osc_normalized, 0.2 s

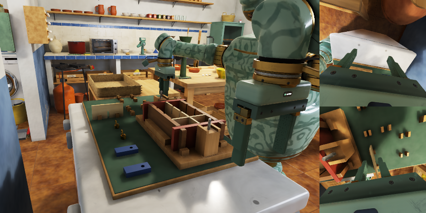R 414 -223 103, -1 0 -100, 9 -100 0, 32. L 468 393 166, -1 0 -100, 100 9 -1, 88. Base. Camera 740 632 347, -32 -89 -32, -94 33 4

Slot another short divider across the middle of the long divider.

[0.002, 0.000, -0.078, -0.001, -0.013, 0.000, 0.42, 0.000, 0.000, 0.000, 0.000, 0.000, 0.000, -0.60, 0.000, 0.000, 0.000]
